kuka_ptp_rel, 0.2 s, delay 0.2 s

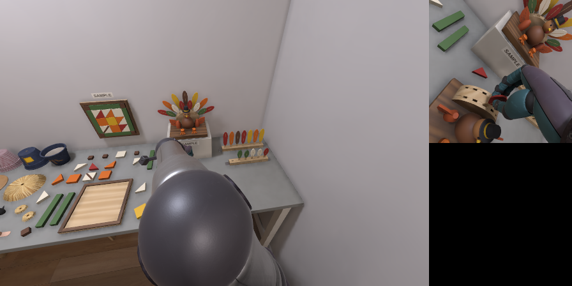R joints -77 20 -65 112 -16 30 36, 506 90 159, -1 -20 -98, 99 -17 3, 0, tips 15 39 124, 24 53 125, 7 53 125, -10 42 56, -22 41 51. Torso joints 546. Base. Head -20 40. Camera 21 126 681, 72 -26 -64, -34 -94 0

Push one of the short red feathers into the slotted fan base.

PTP_REL {A1 0.44, A2 0.50, A3 0.37, A4 0.50, A5 0.26, A6 -0.87, A7 0.09}
SET_thumb({thumb_x 1.1, thumb_y 9.8, thumb_z -5.3})
SET_index({index_x -1.3, index_y -4.1, index_z -2.1})
SET_middle({middle_x -0.4, middle_y -4.7, middle_z -2.5})
